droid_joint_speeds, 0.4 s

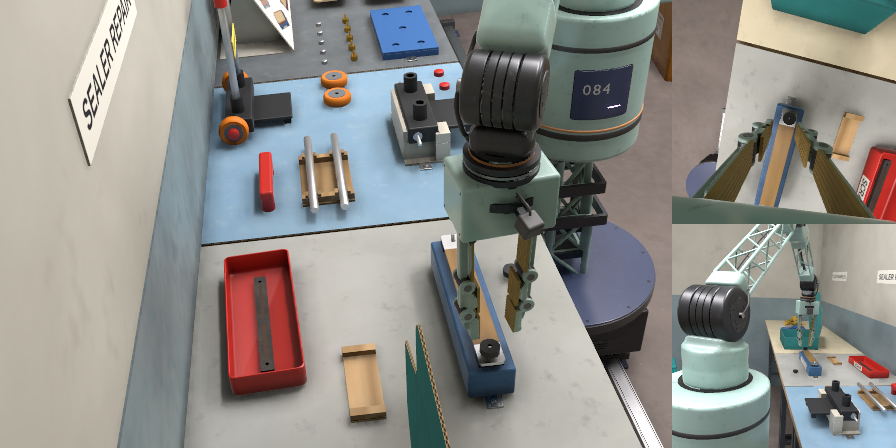R joints 27 52 81 0 47 148, 848 -413 917, 0 0 -100, 9 -100 0, 45. Torso joints 158. Camera 1639 -638 1684, -80 3 -59, 9 99 -8

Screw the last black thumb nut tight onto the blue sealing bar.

[0.01, -0.13, 0.29, 0.00, -0.17, -1.52, 0.74, 0.000]
